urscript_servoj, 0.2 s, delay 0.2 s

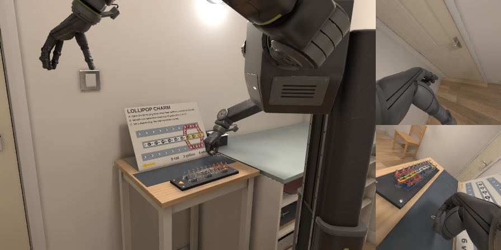R joints -47 46 28 82 105 -57 -88, 206 -506 36, -5 6 -100, 79 61 0, 0, tips 14 35 91, 16 44 93, 6 38 52, -9 36 47, -18 35 43. L joints 123 28 -112 98 83 -67 72, 568 70 461, 0 0 -100, -100 0 0, 81, tips 13 10 103, 18 -89 104, 3 -89 105, -11 -90 102, -24 -88 86. Torso joints 860. Base. Camera 238 682 466, 7 -97 -23, -100 -8 1
servoj([-0.8202, 0.7964, 0.4968, 1.4303, 1.8341, -1.0015, -1.5338]) # right
rq_move(255) # right
set_thumb([0.014, 0.035, 0.091]) # right
set_index([0.016, 0.044, 0.093]) # right
set_middle([0.006, 0.038, 0.052]) # right
set_ring([-0.009, 0.036, 0.047]) # right
set_little([-0.018, 0.035, 0.043]) # right
servoj([2.1538, 0.4860, -1.9580, 1.7151, 1.4478, -1.1688, 1.2648]) # left
rq_move(0) # left
set_thumb([0.013, 0.010, 0.103]) # left
set_index([0.018, -0.089, 0.104]) # left
set_middle([0.003, -0.089, 0.105]) # left
set_ring([-0.011, -0.090, 0.102]) # left
set_little([-0.024, -0.088, 0.086]) # left
set_torso([0.860])
set_base([0.000, 0.000, 0.0000])

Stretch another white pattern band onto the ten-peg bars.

servoj([-0.8904, 0.8035, 0.5274, 1.5326, 1.8300, -0.9616, -1.4777]) # right
set_thumb([0.015, 0.043, 0.087]) # right
set_index([0.018, 0.035, 0.087]) # right
set_little([-0.018, 0.034, 0.043]) # right
servoj([2.1549, 0.4866, -1.9572, 1.7147, 1.4494, -1.1698, 1.2633]) # left
set_base([0.000, 0.000, 0.0001])
